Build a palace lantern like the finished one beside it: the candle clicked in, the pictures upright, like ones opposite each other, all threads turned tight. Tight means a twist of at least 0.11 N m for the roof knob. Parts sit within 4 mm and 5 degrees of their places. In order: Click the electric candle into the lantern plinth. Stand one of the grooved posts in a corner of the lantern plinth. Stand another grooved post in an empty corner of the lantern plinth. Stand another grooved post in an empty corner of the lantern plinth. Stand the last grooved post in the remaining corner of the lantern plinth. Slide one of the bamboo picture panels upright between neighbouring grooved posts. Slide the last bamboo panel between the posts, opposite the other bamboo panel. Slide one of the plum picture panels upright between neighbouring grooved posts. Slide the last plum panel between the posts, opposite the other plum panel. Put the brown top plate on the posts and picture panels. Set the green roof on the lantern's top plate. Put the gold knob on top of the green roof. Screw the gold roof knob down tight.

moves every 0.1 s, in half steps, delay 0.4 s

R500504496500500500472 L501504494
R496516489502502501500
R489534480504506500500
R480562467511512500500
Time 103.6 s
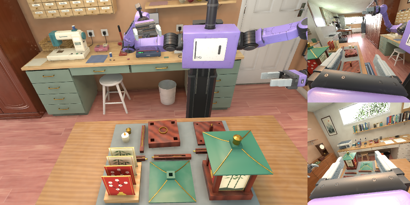C538 R490572461518507402402505482094e448623566 L615617430401506512513524596094e693590495

R469590451516516498500
R461612441519520497500
R455626434521524498500
R454632431522526499500
R454634431522526499500
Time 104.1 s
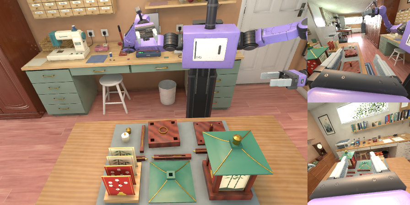C538 R487581457513512402401505488066e448624567 L615617430401506512513524596094e693590495

R452636430522526499500
R451638432523526497500
R451638432522526499500
R451638432523526497500
R453638433522526499500
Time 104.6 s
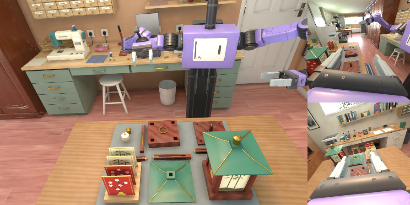C538 R479603446499525403400507503066e448623565 L615617430401506512513524596094e693590495

R453638433525526498500
R453638433524526500500
R453638433524528500500
R452638435522528499500
R452638435522528499500
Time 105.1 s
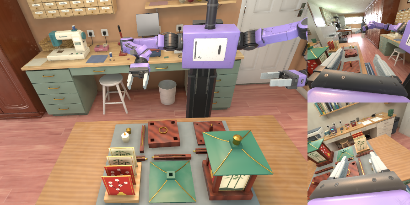C538 R470628434483539409402506521066e447617556 L615617430401506512513524596094e693590495

R454634436522524499500
R456628437521522498500e514498434
R461610441516518498500
R467588450
R479560464
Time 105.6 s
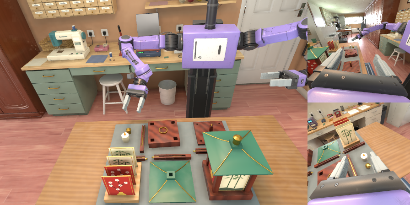C538 R461653422469551420408502538066e449611538 L615617430401506512513524596094e693590495

R487534479503504499500
hold
hold
R498506495
hold
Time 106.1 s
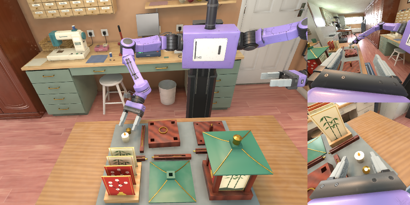C538 R456669414463557427411500545066e453612525 L615617430401506512513524596094e693590495

hold
R495508491
R492516483502498501500
R487526475
R482534466
R481540463
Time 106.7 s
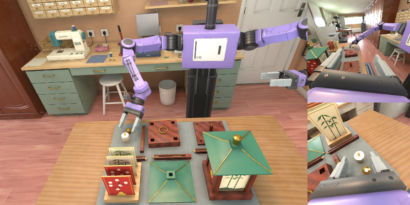C538 R456669413463557427411500546066e453612525 L615617430401506512513524596094e693590495

R481540463
R483536468
R487530475
R490522483
hold
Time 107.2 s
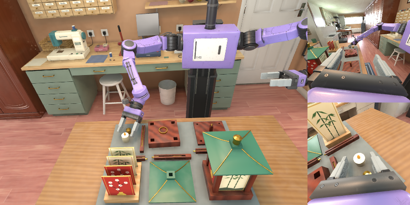C538 R453675408463557427411500545066e455614520 L615617430401506512513524596094e693590495

hold
hold
hold
hold
R497506492
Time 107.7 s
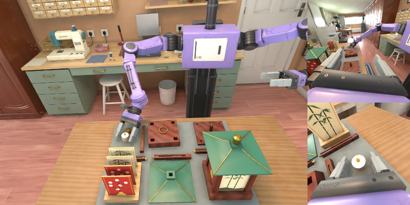C538 R452678406463557427411500545066e457615517 L615617430401506512513524596094e693590495

R495508491
R496508489
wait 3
R497506497500500500460
R497506497500500500460
R497504497502500501460
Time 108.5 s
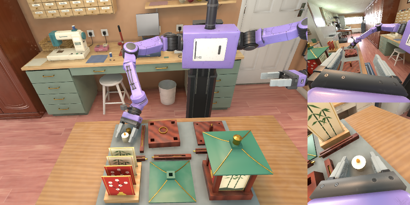C538 R452678405463557427411500545066e457616516 L615617430401506512513524596094e693590495

R496504494502500501465
hold
hold
hold
R497504497
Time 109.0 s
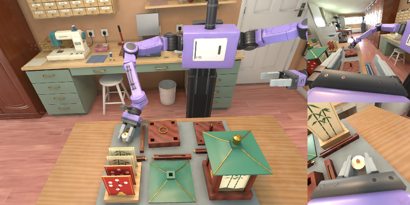C538 R452679405463557427411500545035e457615516 L615617430401506512513524596094e693590495

hold
R499496497
R500486496
R511468496500498500500
R526450496500494500500
R555440500500486500500
R583440504500480500500
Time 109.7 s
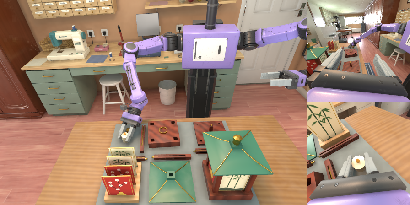C538 R452678405463558427411499545035e457615516 L615617430401506512513524596094e693590495

R612452509501474498500
R634464509501472498500
R646476511501470498500
R651484511500470500500
R646496513502470501500
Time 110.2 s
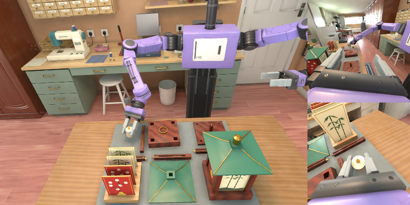C538 R465666406471557424407500536035e456611519 L615617430401506512513524596094e693590495

R633504511500472500500
R606514508500478500500
R575522505500484500500
R545522503
R522518499
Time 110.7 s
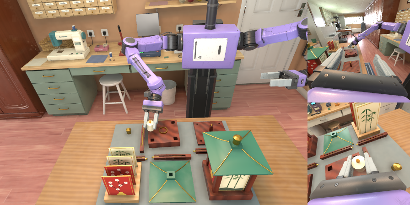C538 R490663409484558420402500519035e457608517 L615617430401506512513524596094e693590495

hold
hold
hold
hold
R498508495
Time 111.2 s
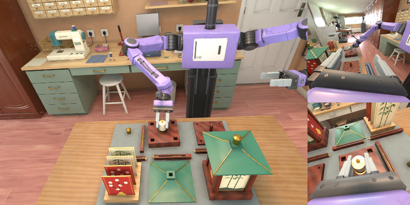C538 R500666410490557419401500512035e459609514 L615617430401506512513524596094e693590495

R497512497
R499514497
R499514497
R499516497
R500518496
R498522495
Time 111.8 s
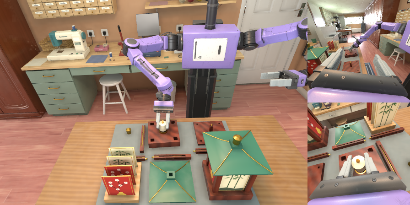C538 R500667410490557419401500512035e459609514 L615617430401506512513524596094e693590495

R498522495
R498524495
R498524495
R497528497503500499500
R498534495
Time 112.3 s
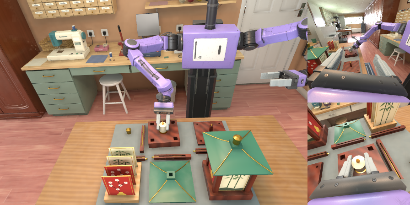C538 R500670410490557419401500512035e459610514 L615617430401506512513524596094e693590495

hold
hold
R498528495
R498520495
R497512497
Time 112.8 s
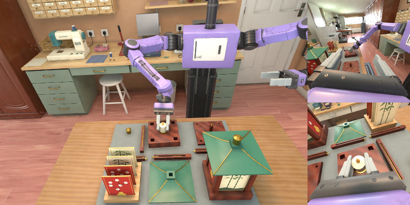C538 R500670410490556418401500512035e459611513 L616617431401506512513525596094e693590495

R497504497e483498528
R497502497
L500502491
hold
hold
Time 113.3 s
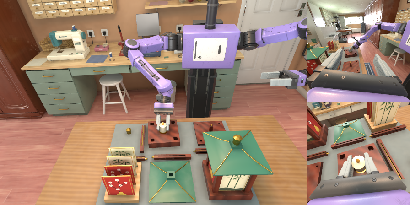C538 R500670410490558419401500512035e459610514 L615617430401506512513524596094e693590495

hold
hold
R498498495
R498490495
R498482495
R500480496
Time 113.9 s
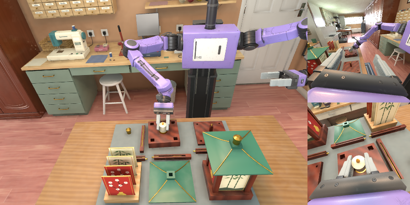C538 R500669410490558419401500512035e459611514 L615617430401506512513524596094e693590495

R500486496
hold
R500500496
hold
hold
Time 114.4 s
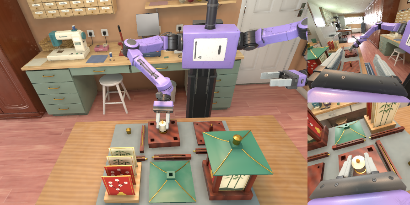C538 R500666410490558419401500512035e458609515 L615617430401506512513524596094e693590495

R500508496
R500514496499500502500
R500518496
R499518497
R497518497
R497518497
R497520497
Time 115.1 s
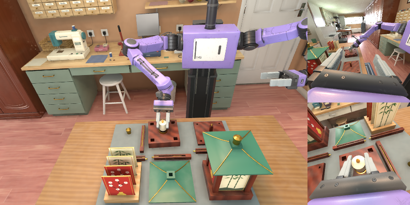C538 R500666410490558419401500512035e459610514 L615617430401506512513524596094e693590495

R500522496
R500526496
R500528496
R497532497
R497536497
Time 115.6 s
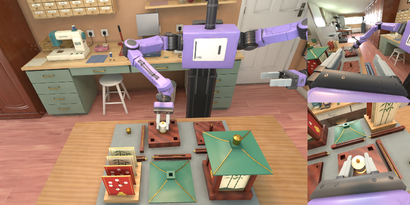C538 R500669410490558419401500512035e459611514 L615617430401506512513524596094e693590495

R497538497
R497536497
R497530497
R497520497
R497510497
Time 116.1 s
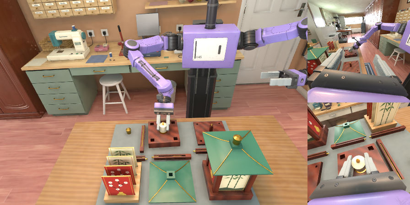C538 R500670410490556418401499512035e459612513 L616617431401506512513525596094e693590494

R497502497
R499500497
hold
hold
hold
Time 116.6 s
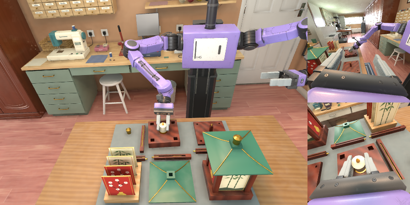C538 R500670410490556418401500512035e459611514 L615617430401506512513524596094e693590495

R500498496502500501517 L502492495
L502482495
L502466495
R499502497 L501456492
R498494504 L501454492
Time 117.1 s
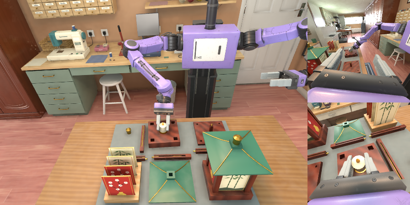C538 R500670410490557419401500512035e459611514 L615617430401506512513524596094e693590495

R500480511 L500460491
R502456521501496498500 L501472494
R506432525500494500500
R513406519500486500500
R522388510500478500500
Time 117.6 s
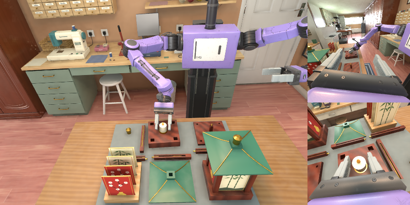C538 R500669411490558419401499512052e458610515 L615610430401506512513524596094e693588496

R537376495498468499500
R556374483499462497500
R577380469498458499500
R597396460498456499500
R613424452498456499500
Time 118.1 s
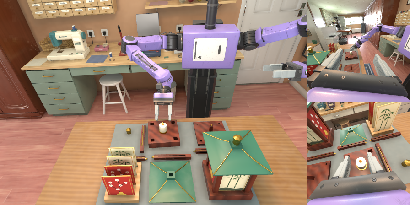C538 R503651415498557418400500503052e455604521 L615607430401506512513524596094e693587497

R621454449499458497500
R610484455499464497500
R587504462499470497500
R555510474
hold
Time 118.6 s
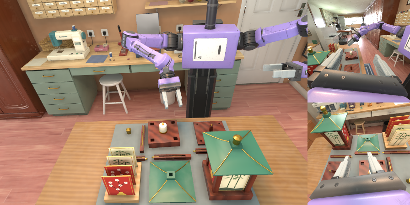C538 R521632409520556420403500475052e461597516 L615607430401506512513524596094e693587497

R510506491
hold
hold
hold
hold
